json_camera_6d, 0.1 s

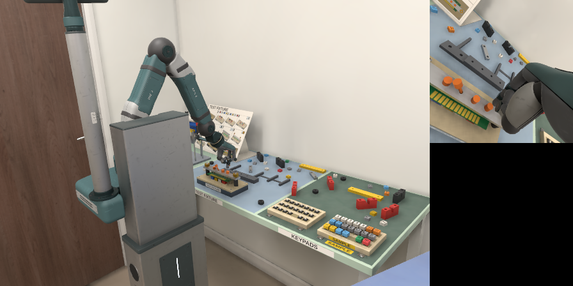R 58 105 1486, 6 95 29, 81 -22 55, 0, tips 21 44 81, 17 48 125, 6 44 75. Base. Camera 1518, -6 -95 -30
{"arm": {"position": [0.058, 0.105, 1.486], "rotation": [-0.588, -0.205, 0.782, 0.807, -0.216, 0.550], "gripper": 0.000, "thumb": [0.021, 0.044, 0.081], "index": [0.017, 0.048, 0.125], "middle": [0.006, 0.044, 0.075]}, "base": [0.000, 0.000, 0.000]}

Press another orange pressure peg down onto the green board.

{"arm": {"position": [0.060, 0.115, 1.487], "rotation": [-0.586, -0.207, 0.784, 0.809, -0.216, 0.547], "gripper": 0.000, "thumb": [0.021, 0.044, 0.081], "index": [0.017, 0.048, 0.125], "middle": [0.006, 0.043, 0.075]}, "base": [0.000, 0.000, 0.000]}
